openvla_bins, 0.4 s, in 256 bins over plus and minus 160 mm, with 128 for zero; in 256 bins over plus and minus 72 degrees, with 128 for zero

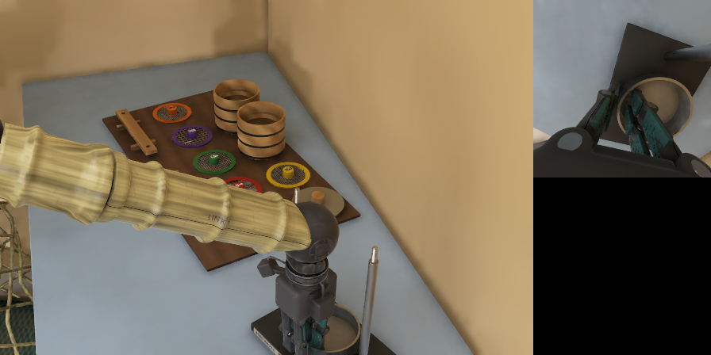R 60 263 1158, 0 81 59, 79 -36 49, 21. Base. Camera 942, 0 -81 -58

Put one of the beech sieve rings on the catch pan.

128 120 123 128 128 128 50 128 128 128
